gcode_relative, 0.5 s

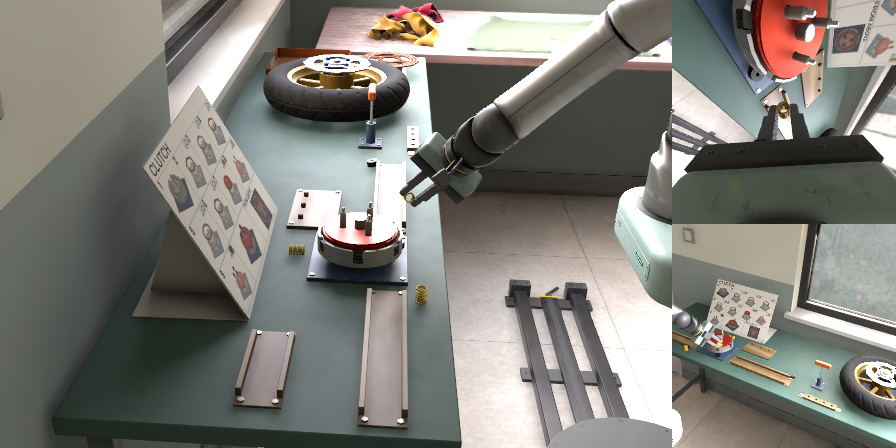R 528 45 104, 54 -43 -72, 74 -16 65, 17. Base. Camera 586 1380 700, 5 -90 -44, -100 -6 2

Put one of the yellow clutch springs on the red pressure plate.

G91 G1 X18.9 Y29.6 Z16.0 A27.6 B-12.6 C-41.8 S14.7
